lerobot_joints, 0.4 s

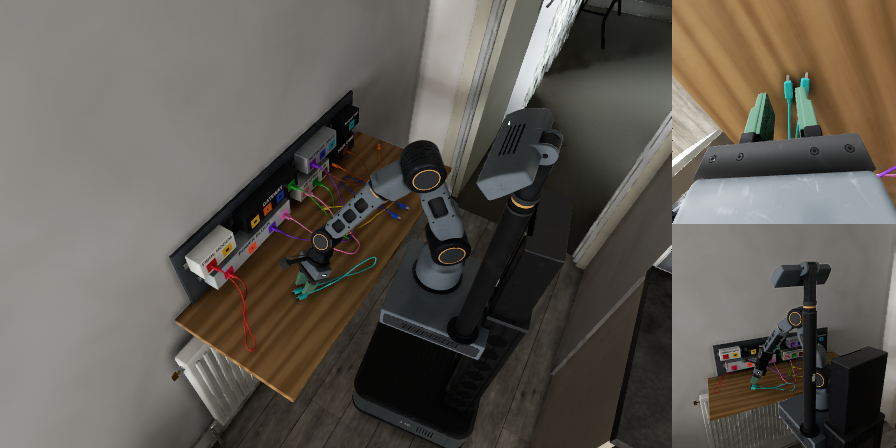R joints -28 15 128 42 19 -68, 410 232 968, 23 37 -90, 85 -53 0, 29. Torso joints 528. Base. Camera 33 859 2099, 26 -59 -76, -91 -40 0
{"j1.pos": -27.9, "j2.pos": 15.1, "j3.pos": 127.9, "j4.pos": 41.6, "j5.pos": 19.3, "j6.pos": -67.6, "grip.pos": 31, "t1.pos": 528.1, "forward.pos": 0.0, "left.pos": 0.0, "turn_left.pos": 0.0}

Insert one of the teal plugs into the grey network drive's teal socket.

{"j1.pos": -27.9, "j2.pos": 19.5, "j3.pos": 129.9, "j4.pos": 63.2, "j5.pos": 13.5, "j6.pos": -86.3, "grip.pos": 26, "t1.pos": 528.1, "forward.pos": -0.1, "left.pos": 0.0, "turn_left.pos": 0.0}
